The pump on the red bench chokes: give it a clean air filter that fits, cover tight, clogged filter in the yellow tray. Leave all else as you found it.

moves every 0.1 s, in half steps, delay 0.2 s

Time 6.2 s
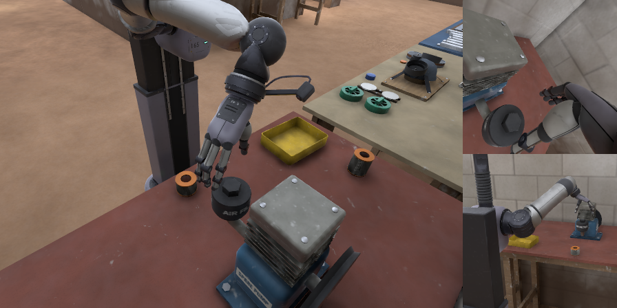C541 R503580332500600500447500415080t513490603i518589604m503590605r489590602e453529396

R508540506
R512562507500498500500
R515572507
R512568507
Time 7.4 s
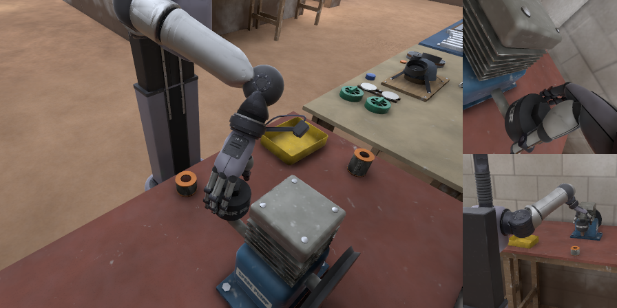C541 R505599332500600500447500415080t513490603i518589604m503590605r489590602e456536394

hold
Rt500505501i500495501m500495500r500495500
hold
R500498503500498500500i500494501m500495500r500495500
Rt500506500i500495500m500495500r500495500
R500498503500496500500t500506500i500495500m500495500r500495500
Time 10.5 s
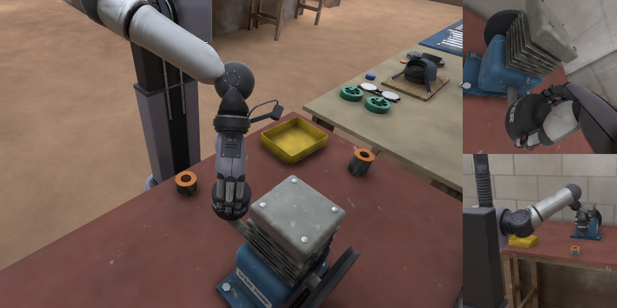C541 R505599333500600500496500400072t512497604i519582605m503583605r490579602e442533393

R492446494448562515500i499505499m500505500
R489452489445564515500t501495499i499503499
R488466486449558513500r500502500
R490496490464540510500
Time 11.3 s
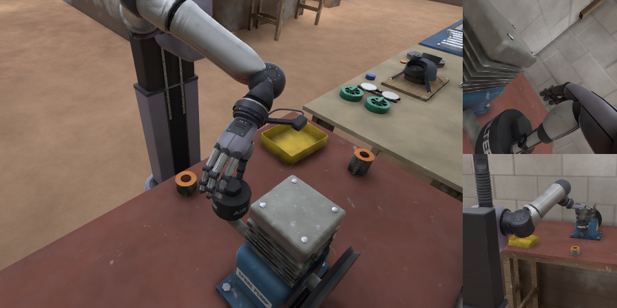C541 R502590329481592465455460420080t512489603i518589604m503589605r490590602e459531397

R446512498
R440512476t496500500
R445512457
R466512440t496505502
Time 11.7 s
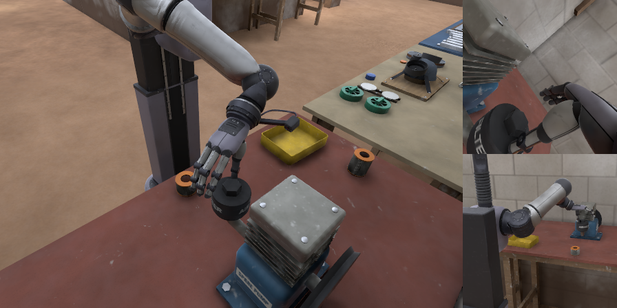C541 R497590331481592465454460421080t515486602i518589604m503589605r490590602e453529396

R487510429t499508503
R516510431t503509504
R540510440t508509504
R559510460t511507504
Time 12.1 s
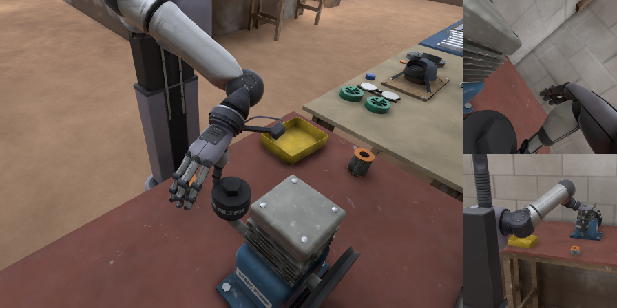C541 R491591322481592466454461421080t504485601i518589604m503589605r490590602e453532395

R570510481t513503502
R571510510t513499501
R564510532t511496500
R546510551t509495499
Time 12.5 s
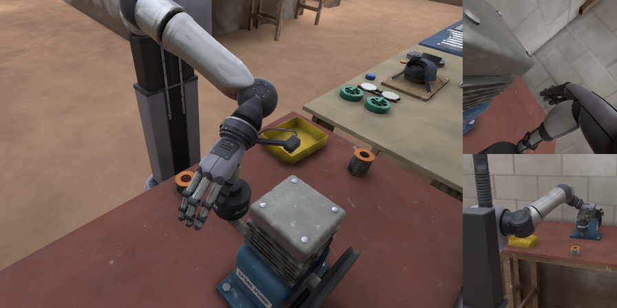C541 R499590316480592465454460421080t510496605i518589604m503589605r490590602e463538396

R526512564t507493498
R503512568t506490497
R480512565t503488497
R458512551t501486496
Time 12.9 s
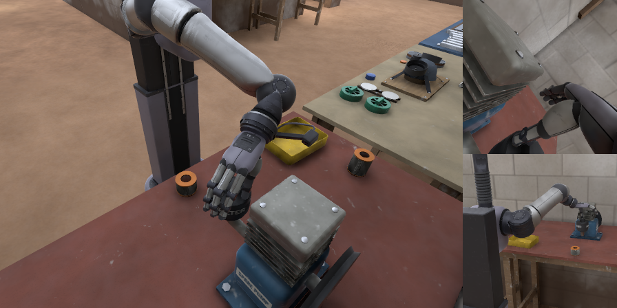C541 R506590323481592465454460421078t517499606i518589604m503589605r490590602e464535397

R441512533t499486495
R434514509t495486495
R434514487t493487495
R446512465t490490496
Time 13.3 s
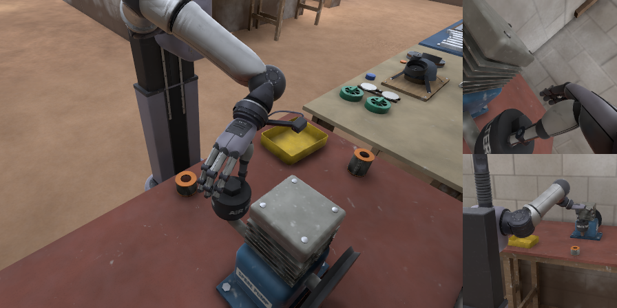C541 R500590330481591464453460421080t523492604i518589604m503589605r490590602e456529397

R461512446t489494497
R484512436t488499499
R506510434t490505502
R531508441t493511505
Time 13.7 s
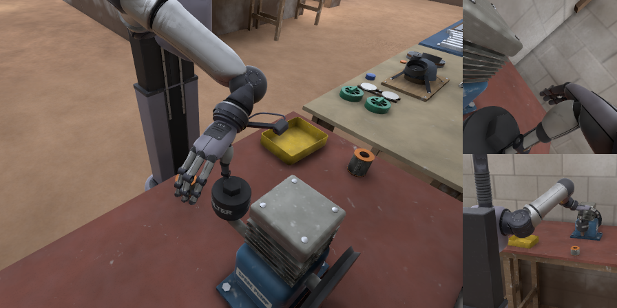C541 R492590325481592465453461421080t517476597i518589604m503589605r490590602e452530395

R551508454t499515507
R566510478t505515507
R573510501t511514507
R566510529t514510505
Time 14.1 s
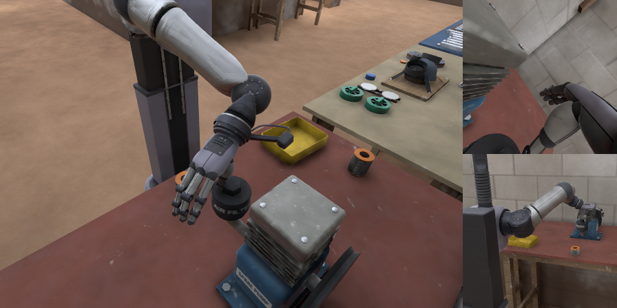C541 R496590317481592466454461421080t499483598i518589604m503589605r490590602e460536395

R554512547t516505503
R530512562t517499501
R511510567t516494500
R492510559499500502500t513489498
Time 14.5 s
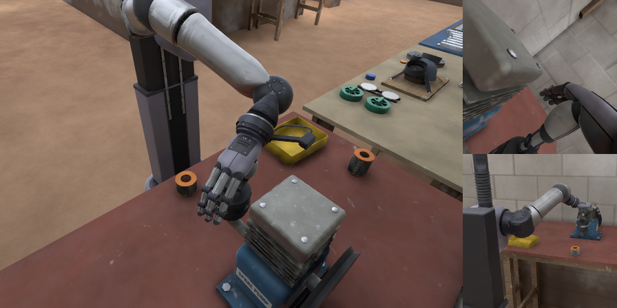C541 R505590320480592465454460421075t507502605i518589604m503589605r490590602e465536397

R482510549t509485497
R484510533t505482496
Rt502480495
Rt498479494
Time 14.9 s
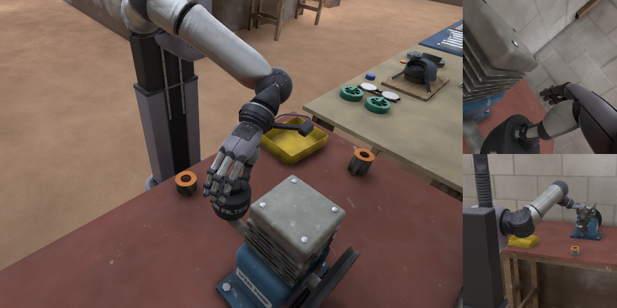C541 R504590329480591464454459421072t521504606i518589604m503589605r490590602e461531398

Rt496480494
Rt494481494
R501514506t493483494
Rt493485494
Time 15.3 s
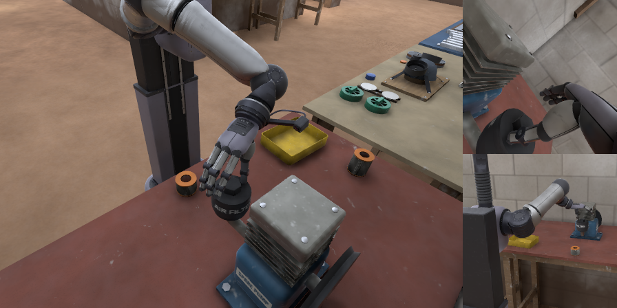C541 R503589330481591464453459421080t522493604i518589604m503589605r490590602e460530398

Rt492488494
Rt492493496
Rt495501499
R496498505t499509504
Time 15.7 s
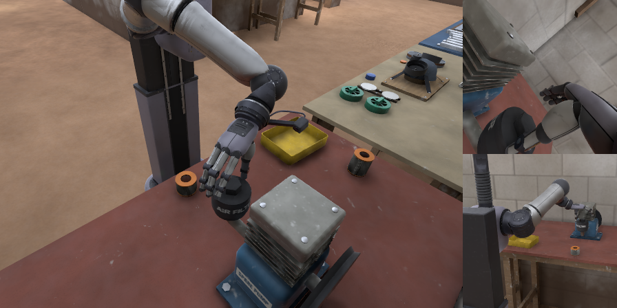C541 R503591330480592465454460421080t514479599i518589604m503589605r490590602e460531397

R484496508t502510505e481496495
R468496508t502510505e466492491
R447498499t501510504
R437498484t500511504
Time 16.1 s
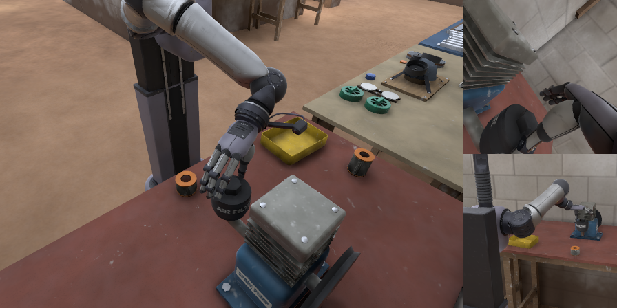C541 R502591331480591465454459421080t513482600i518589604m503589605r490590602e459530397

R437498464t500514505
R452498445t503516506
R477500429t507516506
R507500427t510514505
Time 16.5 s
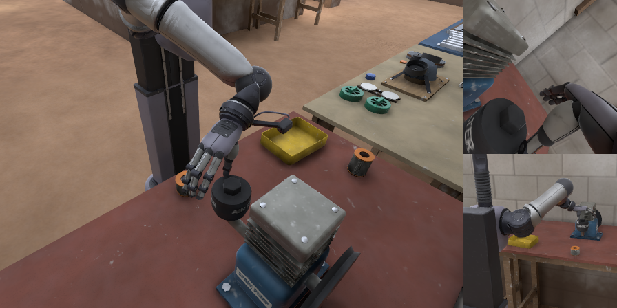C541 R493591329480591465455460421080t506484600i518589604m503589605r490590602e451529395

R535498436t512508503
R556498455t511501501
R568498477t510495499
R572498503t506492498
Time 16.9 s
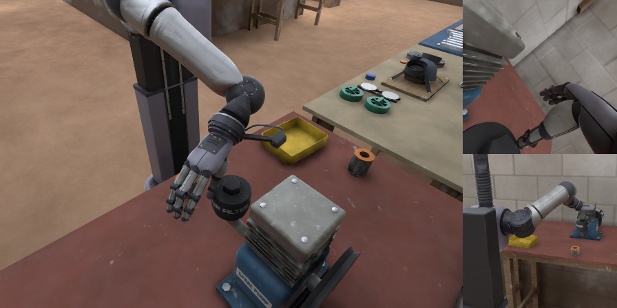C541 R493591318480591465454460421074t512502606i518589604m503589605r490590602e457534394

R566498529t502490498
R552498551t499488497
R531498567t496487497
R505498575t493487496
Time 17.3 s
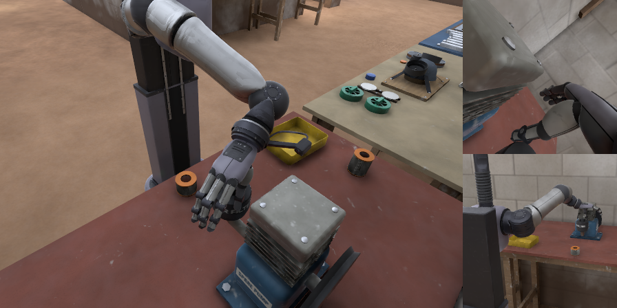C541 R504591317480591465454459421077t522499606i518589604m503589605r490590602e465538396

R476498570t492489496
R451500556t490493497
R434502535t488498499
R429502510t488503501
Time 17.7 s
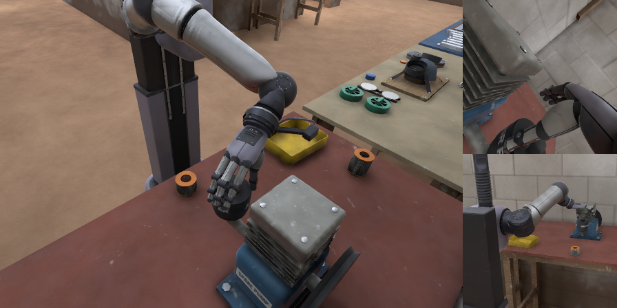C541 R505590328480591464454459421080t521484601i518589604m503589605r490590602e461531397

R430502483t490507503
R440502460t494511504
R462500442t499512505
R483500434t504513505
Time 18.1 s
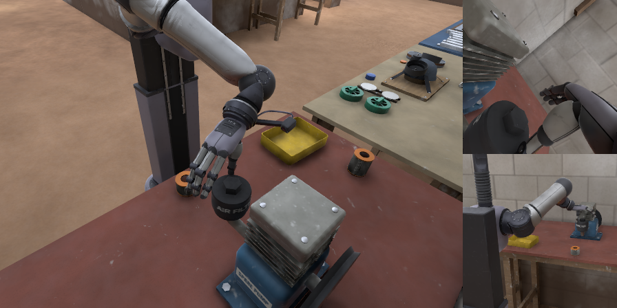C541 R495590329480591465454460421080t506480598i518589604m503589605r490590602e452529396

R507500439t508511505
R519490454t511507504
R519468472t513503502
R519452495504502495500t513498501
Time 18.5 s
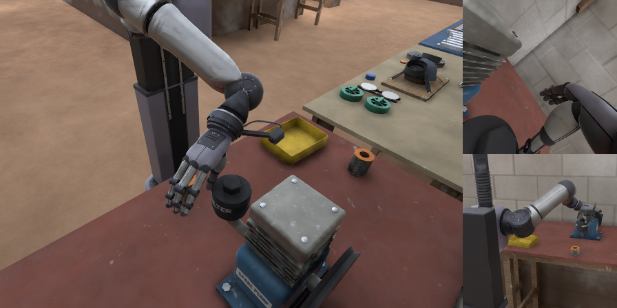C541 R491590320480591465454460421080t503495603i518589604m503589605r490590602e454532395

R526456523517506488500t509496499
R537476547532512479500t500495499
R549500567543516470500t497495499
R557520573549516467500t496496499
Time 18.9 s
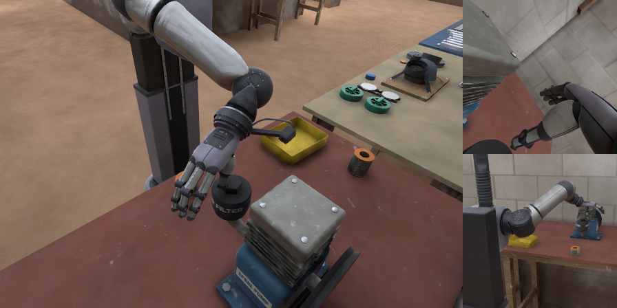C541 R495585319482594470452465420080t517494605i518589604m503589605r490590602e455531396

R551540565543514470500
R536552548532510479500
R521558529520506488500
R509554515
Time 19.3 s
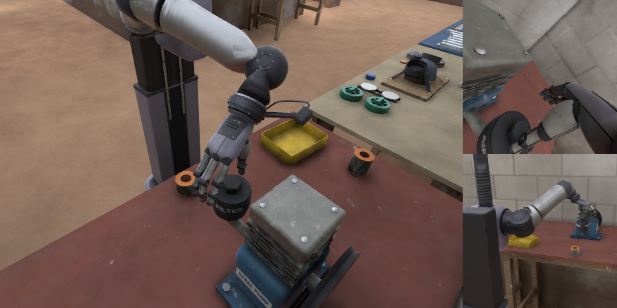C541 R503589330496600494442493419080t513490603i518589604m503589605r490590602e458533395

R504536508
hold
hold
hold
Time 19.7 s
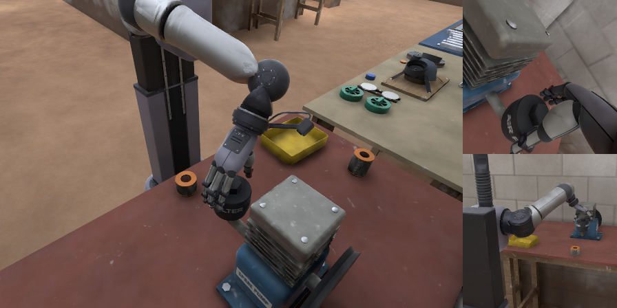C541 R505597332500600500440500420080t513489603i518589604m503589605r490590602e458536394

hold
Rt500504501i500491501m500495500r500495500
hold
R499498502500498500500t500504501i500492501m500495500r500495500
Rt500507500i500499500m500495500r500495500
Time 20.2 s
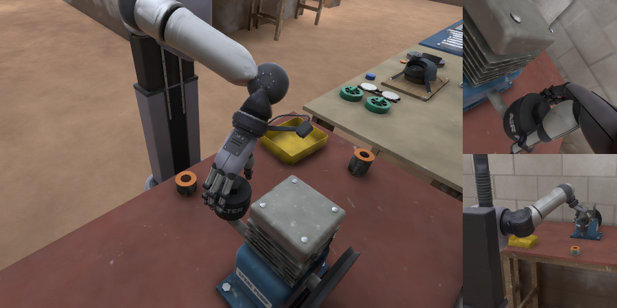C541 R505597332500600500440500420080t513492604i518584605m503587605r490587602e458536394

Rm500495500r500495500
R502496504500494500500m500495500r500495500
R502494504500476500500t499507501i500494501m500498500r500494500
R502490504500454500500t500526501i500483501m500493500
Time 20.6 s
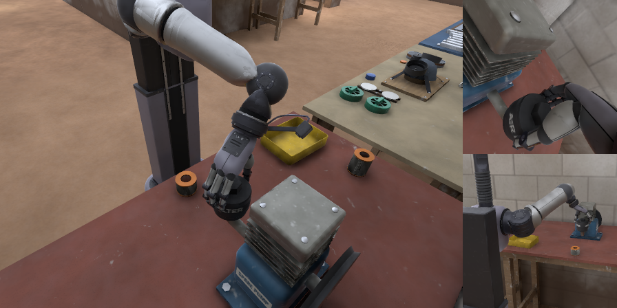C541 R505597332500600500441500419072t513497604i518582605m503582605r490581602e458536394

R501490506498426499500t502543495i499474499m500487499
R499490507498404499500t503548491i499471498m500485499r500493500
R499490507498388499500i499471498m501484499
R499490507500380500500t502547490r500493500
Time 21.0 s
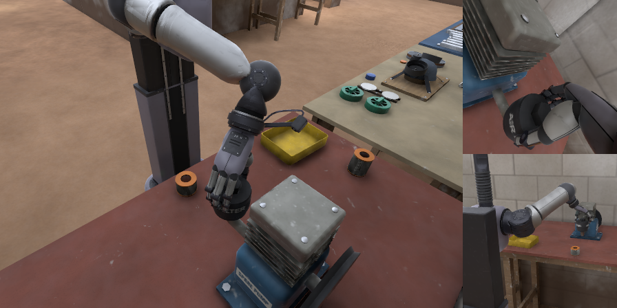C541 R505597333500600500464500407068t513500605i518580605m503581605r490578602e449533393

R498490509498376499500r501493500
R498490509498378499500t500547490
R499490507497392498500
R498490506497412498500
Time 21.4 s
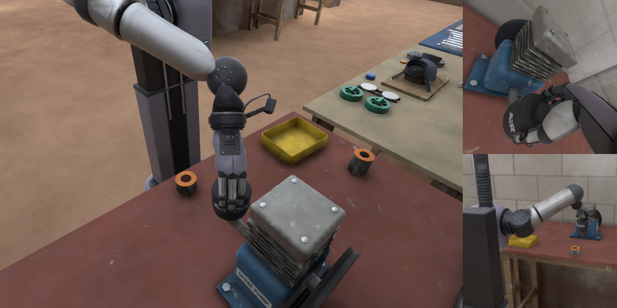C541 R505597333499600501526501403067t515500605i517580605m503581605r489577602e433535392

R499490504497442498500
hold
hold
Rt499547490
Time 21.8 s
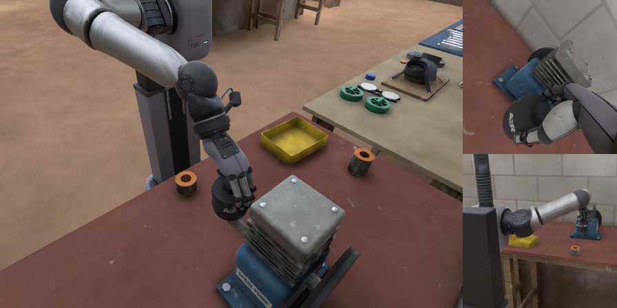C541 R505596334500600500566500425067t514500605i518580605m503581605r489577602e427539391

hold
hold
R500472503
R499446504
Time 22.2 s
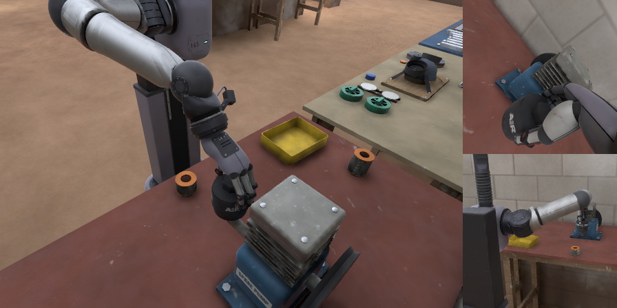C541 R505596334500600500568499427067t513500605i518580605m503581605r489577602e427539391

R490428503500502500500
R476430499502506501500
R440448489502514501500
R406470480500522500500
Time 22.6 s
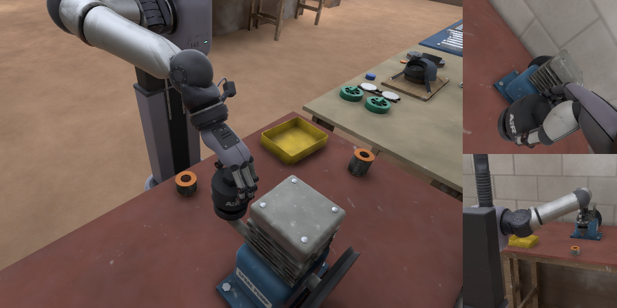C541 R504589334501600500568499427067t512500605i518580605m503581605r489577602e426537392

R376490474500530500500
R363506474500534500500
R376534477500530500500
R402566482500524500500
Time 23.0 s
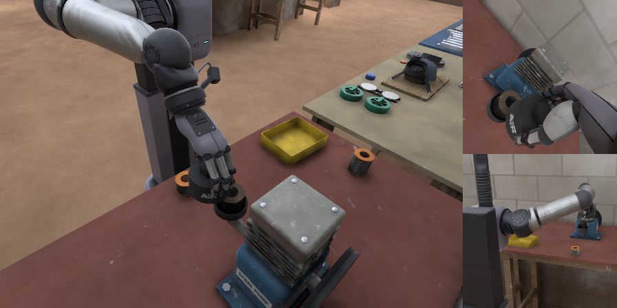C541 R490584330501600500559500419067t512500605i518580605m503581605r489577602e414539395

R437600489500516503500
R468624495
R488636499t503547491
R496640502
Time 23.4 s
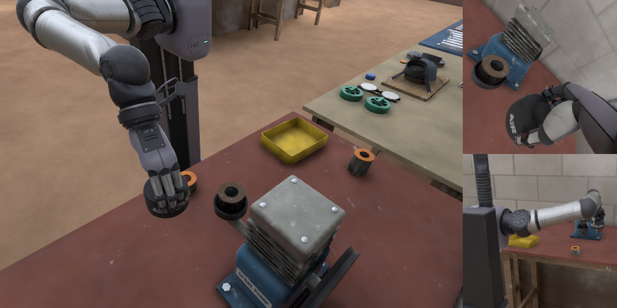C541 R475595327500600500548500412067t512500605i518580605m503581605r489577602e407545397

R499624502
R500604503
R500576503
R500552503
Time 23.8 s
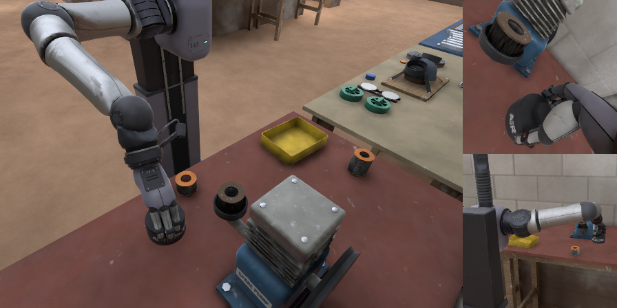C541 R474616326499600500547500412067t513500605i518580605m503581605r489577602e410549395

R500530503
hold
hold
hold
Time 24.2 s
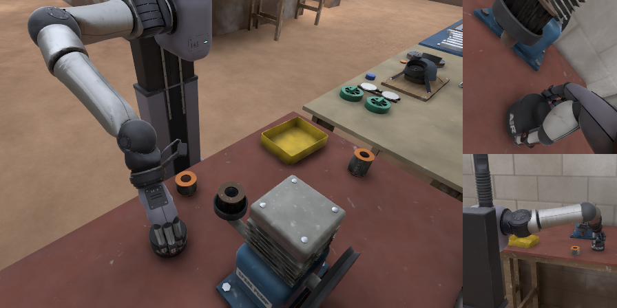C541 R474625327500600500547500412067t513500605i518580605m503581605r489577602e413550393

hold
Rt500525499i499485501m501492500r500496500
Rt501500500i500500501m500499500r500499500
Rt500499500i500501500m500501500r500502500
R500494503t500498500i500503500m500503500r500503500
R500470503t500498500i500503500m500504500r500504500e485504506
